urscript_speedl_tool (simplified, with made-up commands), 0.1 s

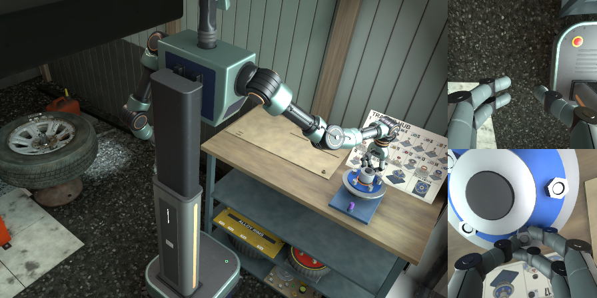R 716 1049 1232, 0 100 0, -62 0 79, 0, tips 0 -9 144, 12 14 146, -12 -8 138. L -260 1368 1478, -11 99 6, 73 12 -67, 30, tips 0 24 145, 12 -23 147, -12 -23 147. Base. Camera 2028, 4 62 79, 100 -6 0

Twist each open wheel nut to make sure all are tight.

right: speedl(in_tool([0.000, 0.000, 0.000, -0.01, 0.00, 0.20]), a=5)
right: rq_move(255)
right: set_thumb([0.000, -0.018, 0.009])
right: set_index([0.000, 0.014, 0.007])
right: set_middle([0.000, 0.011, 0.008])
left: speedl(in_tool([0.000, 0.000, 0.000, 0.00, 0.00, 0.00]), a=5)
left: rq_move(195)
left: set_thumb([0.000, 0.000, 0.000])
left: set_index([0.000, 0.000, 0.000])
left: set_middle([0.000, 0.000, 0.000])
set_base([0.000, 0.000, 0.00])
